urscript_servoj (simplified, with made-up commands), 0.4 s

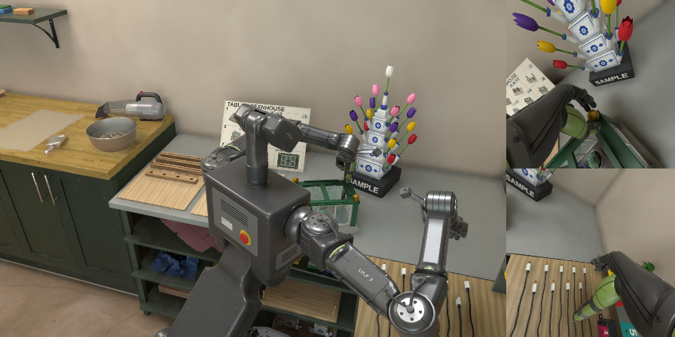R joints 91 105 -63 127 -88 79 -156, 333 -420 254, 0 0 -100, 100 0 0, 96, tips 15 -12 123, 21 106 124, 4 106 125, -13 107 122, -28 104 102. L joints 97 13 -92 89 61 -102 107, 540 35 166, 1 -1 -100, -82 -57 0, 29, tips 15 -25 125, 24 -68 125, 6 -69 126, -10 -40 66, -22 -39 59. Torso joints 367. Base. Camera -652 -739 1065, 57 63 -53, 74 -67 -1
right: servoj([1.5847, 1.8245, -1.0938, 2.2099, -1.5342, 1.3725, -2.7240])
right: rq_move(0)
right: set_thumb([0.015, -0.012, 0.123])
right: set_index([0.021, 0.106, 0.124])
right: set_middle([0.004, 0.106, 0.125])
right: set_ring([-0.013, 0.107, 0.122])
right: set_little([-0.028, 0.104, 0.102])
left: servoj([1.6844, 0.2247, -1.6014, 1.5489, 1.0649, -1.7745, 1.8715])
left: rq_move(179)
left: set_thumb([0.015, -0.025, 0.125])
left: set_index([0.024, -0.068, 0.125])
left: set_middle([0.006, -0.069, 0.126])
left: set_ring([-0.010, -0.040, 0.066])
left: set_little([-0.022, -0.039, 0.059])
set_torso([0.367])
set_base([0.000, 0.000, 0.0000])

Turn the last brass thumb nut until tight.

right: servoj([1.5860, 1.8206, -1.0895, 2.2096, -1.5330, 1.3780, -2.7209])
left: servoj([1.7831, -0.0771, -1.8204, 0.9920, 1.5081, -1.9900, 2.4684])
left: rq_move(178)
left: set_little([-0.021, -0.039, 0.059])
set_torso([0.366])
